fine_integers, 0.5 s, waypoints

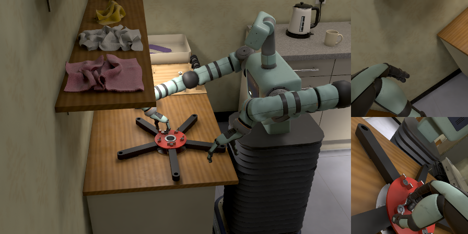R 530 -61 62, 1 0 -100, -93 38 0, 24, tips 21 20 105, 18 58 106, 5 56 105. L 361 472 310, 0 0 -100, -98 -18 0, 81, tips 13 10 103, 18 -89 104, 3 -90 105. Base. Camera 645 1478 1123, -10 -84 -54, -99 12 0
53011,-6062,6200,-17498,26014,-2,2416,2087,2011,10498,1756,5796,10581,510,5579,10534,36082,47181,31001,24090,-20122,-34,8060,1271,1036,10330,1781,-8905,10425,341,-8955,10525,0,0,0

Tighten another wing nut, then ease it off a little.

52883,-6389,6167,-18336,25483,-72,685,408,2581,10278,2165,5317,10486,462,5525,10566,36037,47023,31101,24103,-20140,-51,8060,1268,1027,10333,1784,-8899,10428,340,-8948,10526,0,0,0
